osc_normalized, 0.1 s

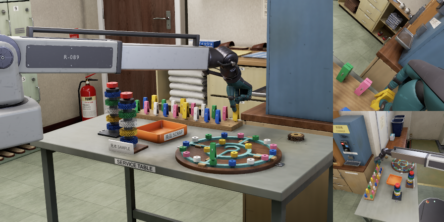R 931 -32 71, 0 0 -100, 96 30 0, 0, tips 15 36 121, 17 63 122, 6 34 83, -8 31 75, -17 31 66. Base. Camera -477 -1365 542, 61 75 -24, 77 -63 -3

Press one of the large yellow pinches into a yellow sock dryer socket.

[-0.001, -0.006, 0.044, 0.000, 0.000, 0.000, 1.00, 0.000, -0.018, 0.013, -0.004, 0.017, 0.007, 0.006, -0.003, -0.006, 0.000, 0.000, 0.000, -0.003, -0.008, -0.008, 0.000, 0.000, 0.000]
